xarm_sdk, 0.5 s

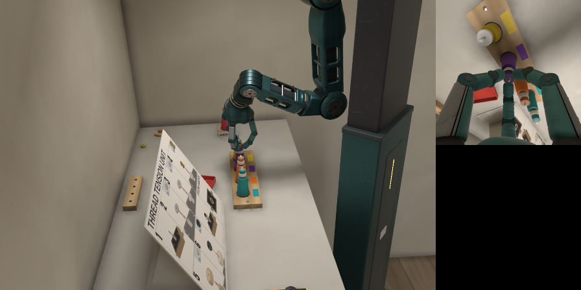R 267 139 109, 0 0 -100, -95 31 0, 15, tips 0 -15 151, 14 8 151, -13 8 151. Base. Camera -536 1158 822, 58 -66 -48, -77 -63 -6
arm.set_servo_cartesian([266.7, 138.6, 109.1, 180.0, -0.2, -108.2])
arm.set_gripper_position(84)
arm.move_thumb(0.0, -14.9, 151.3)
arm.move_index(14.4, 8.3, 151.0)
arm.move_middle(-13.2, 7.6, 151.0)
base.move(0.0, 0.0, 0.0)

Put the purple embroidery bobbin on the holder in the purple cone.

arm.set_servo_cartesian([266.7, 138.6, 106.0, 180.0, -0.1, -108.2])
arm.set_gripper_position(133)
arm.move_thumb(0.0, -19.9, 151.7)
arm.move_index(18.7, 10.8, 151.5)
arm.move_middle(-17.3, 10.1, 151.5)
base.move(0.2, 0.0, 0.0)
